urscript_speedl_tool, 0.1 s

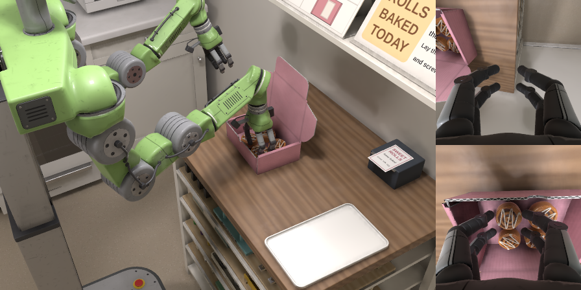R 101 1063 1245, 7 100 3, -43 0 90, 46, tips 18 -31 146, 18 31 147, -18 31 146, -18 -31 146. L -13 941 1545, 39 92 -3, -42 21 88, 30, tips 19 23 146, 18 -23 147, -18 -23 146, -18 23 147. Base. Camera 1973, -2 65 76, 100 3 0

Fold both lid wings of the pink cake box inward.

speedl(in_tool([-0.011, -0.002, -0.200, 0.00, 0.00, 0.00]), a=5) # right
rq_move(161) # right
set_thumb([0.000, 0.000, 0.000]) # right
set_index([0.000, 0.000, 0.000]) # right
set_middle([0.000, 0.000, 0.000]) # right
set_ring([0.000, 0.000, 0.000]) # right
speedl(in_tool([0.000, 0.000, 0.000, 0.00, 0.00, 0.00]), a=5) # left
rq_move(195) # left
set_thumb([0.000, 0.000, 0.000]) # left
set_index([0.000, 0.000, 0.000]) # left
set_middle([0.000, 0.000, 0.000]) # left
set_ring([0.000, 0.000, 0.000]) # left
set_base([0.000, 0.000, 0.00])
